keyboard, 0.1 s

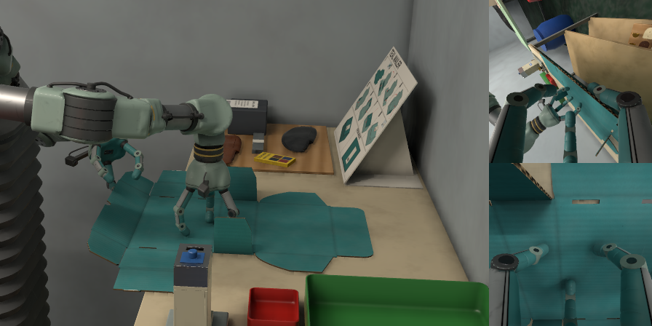R -56 690 1532, 0 100 0, -84 -1 55, 76, tips 0 -47 147, 40 23 147, -40 23 147. L -252 646 1662, 39 47 -79, -23 88 41, 54, tips 0 39 148, 28 -17 147, -29 -17 146. Base. Camera 707, 1 34 94, 100 -3 0

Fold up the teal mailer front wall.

R> z7 thumb 0 0 -2 L> d10 r7 s2 i3 e1 l2 x15 thumb 0 -1 -1
